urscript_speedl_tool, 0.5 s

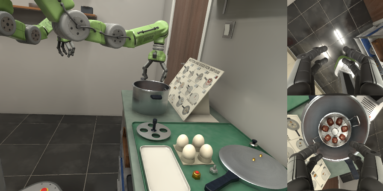R 82 244 1003, -3 99 -10, -97 0 22, 74, tips 18 -45 146, 18 45 146, -18 45 147, -18 -45 146. L -518 216 1345, 8 98 19, 91 0 -41, 40, tips 18 28 147, 18 -28 146, -18 -28 146, -18 28 146. Base. Camera 409, 3 33 94, 99 -10 0

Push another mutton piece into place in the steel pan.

speedl(in_tool([0.013, -0.072, -0.016, 0.31, 0.11, -0.24]), a=5) # right
rq_move(105) # right
set_thumb([0.000, 0.000, 0.000]) # right
set_index([0.000, 0.000, 0.000]) # right
set_middle([0.000, 0.000, 0.000]) # right
set_ring([0.000, 0.000, 0.000]) # right
speedl(in_tool([0.000, 0.000, 0.000, 0.00, 0.00, 0.00]), a=5) # left
rq_move(174) # left
set_thumb([0.000, 0.000, 0.000]) # left
set_index([0.000, 0.000, 0.000]) # left
set_middle([0.000, 0.000, 0.000]) # left
set_ring([0.000, 0.000, 0.000]) # left
set_base([0.000, 0.000, 0.000])
